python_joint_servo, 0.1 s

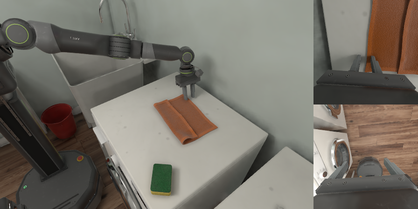R joints 56 -18 63 -5 -116 24, 600 27 98, 0 0 -100, 0 -100 0, 110. L joints 24 68 21 74 -74 -67, 388 796 16, 25 -3 -97, -14 -99 0, 30. Torso joints 733. Camera 917 279 627, -63 39 -67, 56 83 -5
right.servo_j([0.975, -0.316, 1.092, -0.091, -2.023, 0.422])
right.gripper.move(0.110)
left.servo_j([0.413, 1.189, 0.369, 1.298, -1.297, -1.174])
left.gripper.move(0.030)
torso.move(0.733)

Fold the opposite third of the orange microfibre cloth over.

right.servo_j([0.976, -0.316, 1.090, -0.092, -2.022, 0.423])
left.servo_j([0.367, 1.191, 0.429, 1.321, -1.294, -1.128])
left.gripper.move(0.013)
